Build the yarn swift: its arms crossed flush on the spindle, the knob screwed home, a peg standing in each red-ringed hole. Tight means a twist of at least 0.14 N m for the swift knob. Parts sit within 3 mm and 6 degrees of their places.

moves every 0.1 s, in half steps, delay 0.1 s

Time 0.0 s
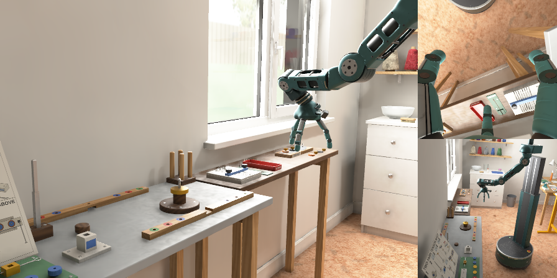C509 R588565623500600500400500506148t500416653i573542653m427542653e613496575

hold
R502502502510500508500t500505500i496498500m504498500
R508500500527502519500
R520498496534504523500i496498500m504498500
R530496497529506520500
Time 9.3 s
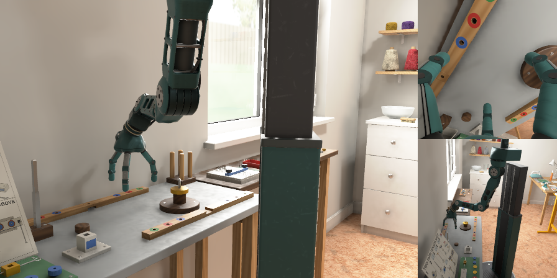C509 R436587559500600499586500449137t500423652i567538652m433538652e480515493

R460540476
R481518488
hold
hold
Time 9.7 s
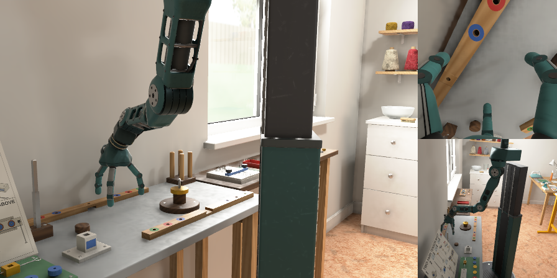C509 R428594555500600500586500449137t500423652i567538652m433538652e476515492

hold
R496504501
R493508504
R491514506
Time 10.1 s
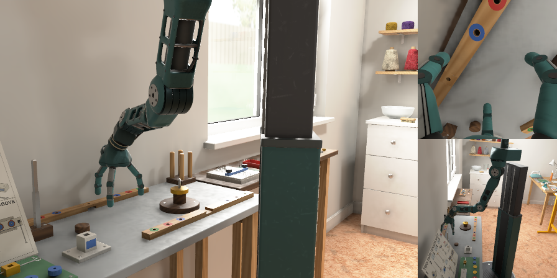C509 R428595555500600500586500450137t500423652i567538652m433538652e476515493

R495518505500502500500
R498520502
R500518500
R500514500
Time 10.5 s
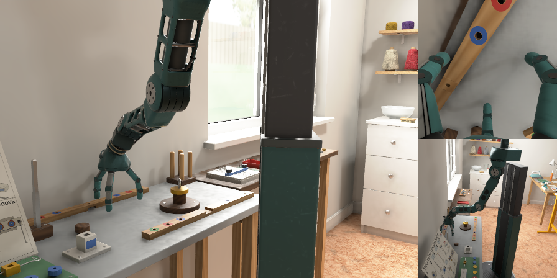C509 R427599555500600500586500449137t500423652i567538652m433538652e474513495

R500508500
R503504497
R507502494
R512500491
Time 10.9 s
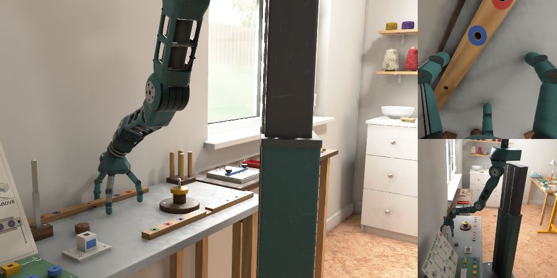C509 R427600555500600500586500449137t500423652i567538652m433538652e474513496

R514498489
R519500485
R521500483
R519500485
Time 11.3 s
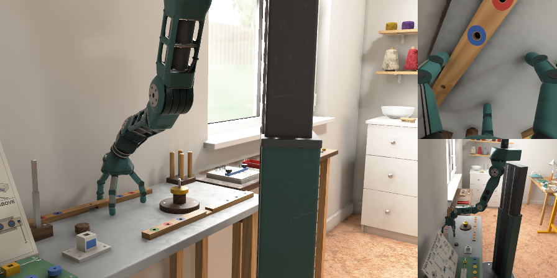C509 R431600553500600500586500449138t500422652i567538652m433538652e476515493

R518500488
R514500489t500501500
R508500492
R503496497
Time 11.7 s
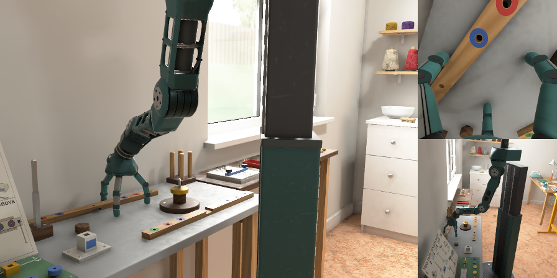C509 R434600550500600500586500449137t500422652i567538652m433538652e479516489

R500490502
R498482502
R498476500
R500474500
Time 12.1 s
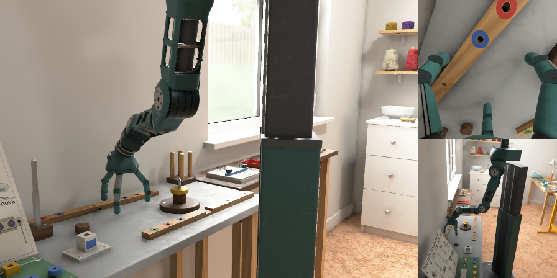C509 R434598550500600500586500449137t500423652i567538652m433538652e480516488

R500476500
R500486500
hold
hold
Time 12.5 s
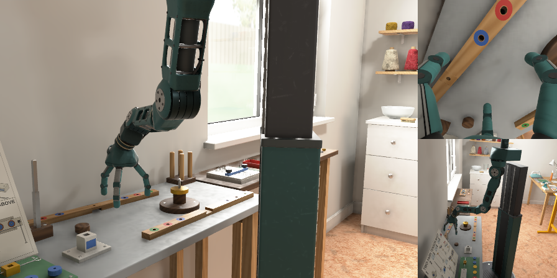C509 R434594550500600500586500449137t500423652i567538652m433538652e481517486

R510488500t500503500i497499500m503499500
R527472500t500509500i493496500m507496500
R553452498500502500500t500512500i490494500m510494500
R577432497500504500500t500510500i490494500m510494500
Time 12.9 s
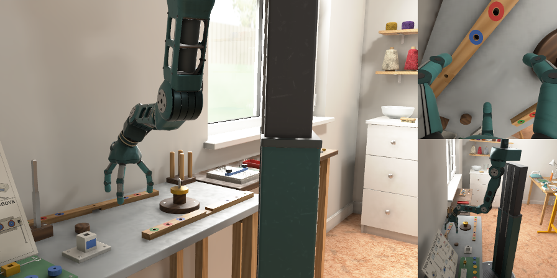C509 R438590550500600500586500449126t500429652i562536652m438536652e482517485

R602420496498506500500t500506500i490494500m510494500
R616420496498506500500t500504500i489494500m511494500
R624434497500506498500t500505500i490494500m511494500
R624452497500506498500t500507500i489494500m511494500
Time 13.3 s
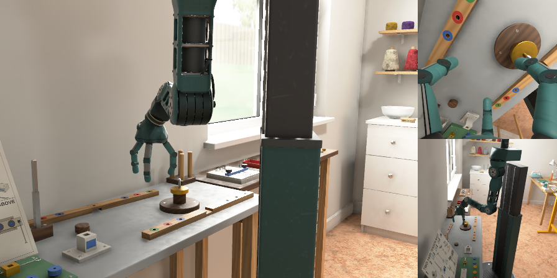C509 R459573549499600500584501445101t500437652i550529652m450529652e489519476

R624476497498506498500t500508500i496497500m504497500
R624500497498506498500t500509500i496497500m504497500
R622528495500506498500t500508500i497498500m503498500
R614550497500506498500t500504500
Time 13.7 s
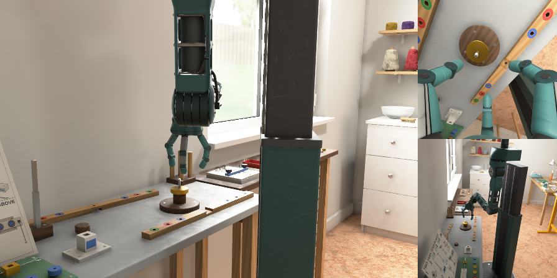C509 R485570548499600500581501442083t500447652i542524652m458524652e491519473

R594570497500506498500t500505500
R569582499t500503500i497498500m503498500
R541584499500502498500t500510499i487493498m513493498
R518576500t500501500i498499500m502499500
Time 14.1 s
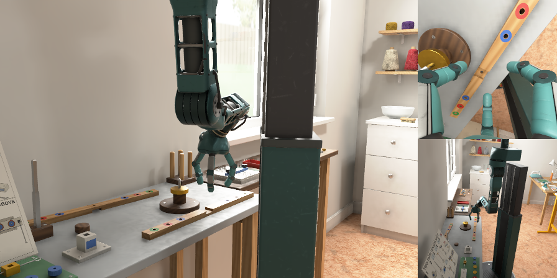C509 R503585548499600500579501439075t500453652i539523652m461522652e493519476

R506558499t500500501i503501500m497502500
R500536498t500497501
R500516500t500499500
hold
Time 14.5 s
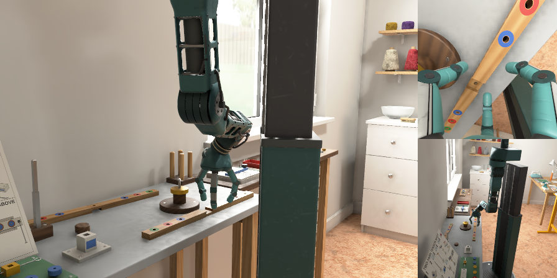C509 R504596548499600500579500439073t500454653i539522652m461522652e494518479

R500500500
hold
R500502500t500503500i498499500m502499500
R500512500t500508500i493496500m507496500
R500522500t500512500i490494500m510494500
R500524500500502498500t500512500i490494500m510494500
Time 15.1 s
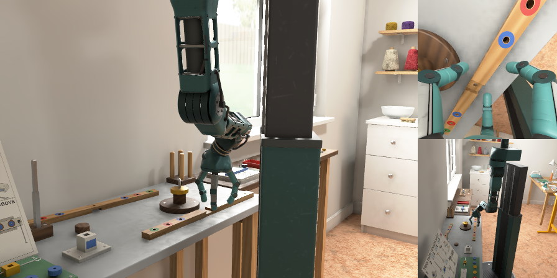C509 R505597548500600500579500439070t500457652i538522652m462522652e495518479

R500520500t500512500i490494500m510494500
R500514498500500500500t500501500i499499500m501499500
Rt500507498i491495497m509495497
R500504498t500515494i481489492m519489492
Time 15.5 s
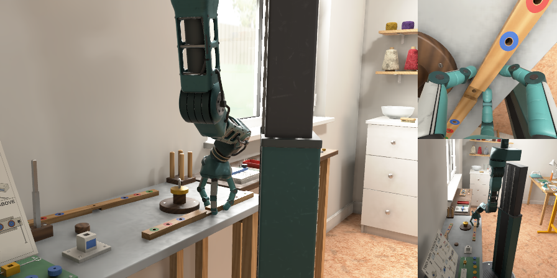C509 R504601548500600500579500438045t500470652i527516652m473516652e495518480

R500504500t500525489i471483484m529483484
R500504500t500525489m525485486
Rt500525489i480488488m520488488
Ri482489490m518489490
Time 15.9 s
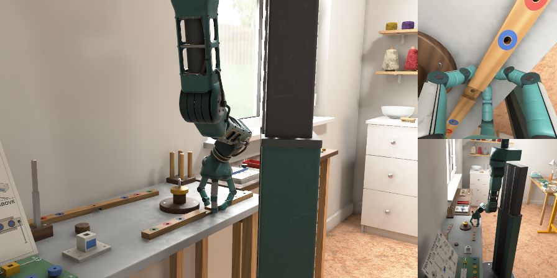C509 R505601547500600500579500438031t500470652i518510649m482510649e495518481

Ri483489490m517489490
Ri483488490m517488490
Ri484488490m516488490
Ri484488490m516487490
R498500500i484487490m516487490
R498496500i485487490m516487490
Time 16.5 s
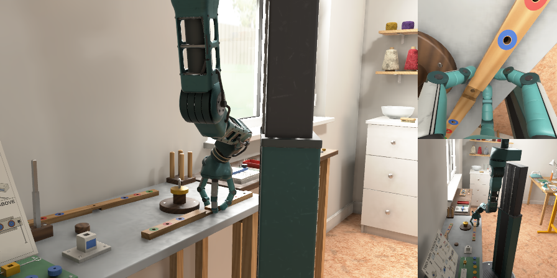C509 R505601548500600500579500438030t500470652i518510649m482510649e495518481

R498490500i485486490m515486490
R500484500i486486490m515486490
R500476500t500527488i486486490m514486490
R500468500i487486491m513485491
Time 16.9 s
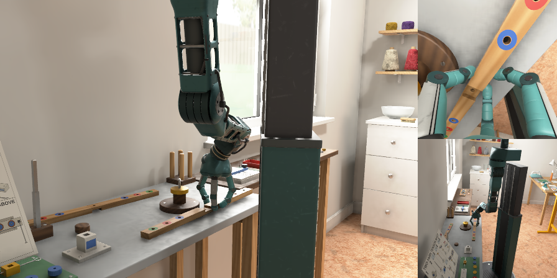C509 R504599548500600500579500439030t500469652i517510649m483510649e495518480

R495446503500504500500i488485492m512485491
R486424509500510500500i488485492m512485491
R473408516500518502500i489485492m511485491
R462406521500526502500i489485491m511485491
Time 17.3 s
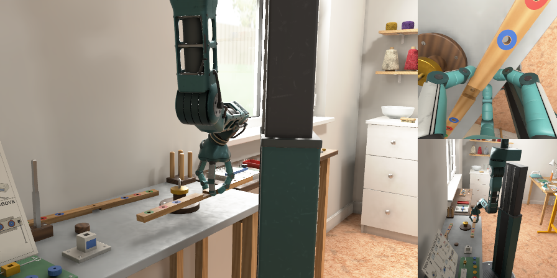C509 R502586549500600500576500435029t500469652i516510649m483510649e493519477

R453416527500530502500i490485491m511485491
R449434528498534502500t500528487i490485492m510484491
R451462527500532502500i491485492m510484491
R457490526500528502500i491484492m509484491
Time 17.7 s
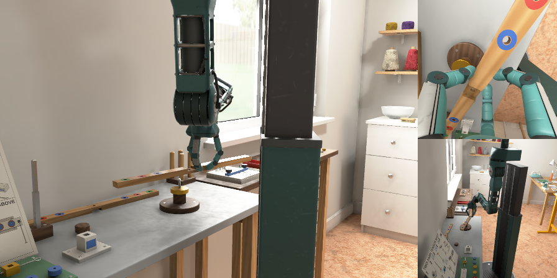C509 R493570554499600500559501419029t500469652i517510649m483510649e492519475

R469516517500520502500i491484493m509484492
R482528510500514502500i492484493m509484492
R493520504i492484493m508484492
R498506500i493484493m508484492
